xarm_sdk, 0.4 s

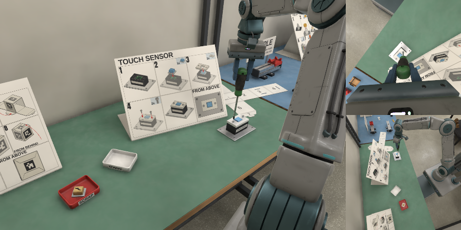R 363 -454 240, 2 0 -100, 82 57 1, 31. Base. Camera 29 373 636, 50 -67 -54, -79 -61 2
arm.set_servo_cartesian([363.1, -454.4, 240.4, 179.3, 0.8, 124.9])
arm.set_gripper_position(242)
base.move(0.0, 0.0, 0.0)

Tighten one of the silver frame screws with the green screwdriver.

arm.set_servo_cartesian([364.8, -459.2, 231.0, 179.5, 1.2, 122.4])
arm.set_gripper_position(198)
base.move(0.1, -0.1, 0.0)
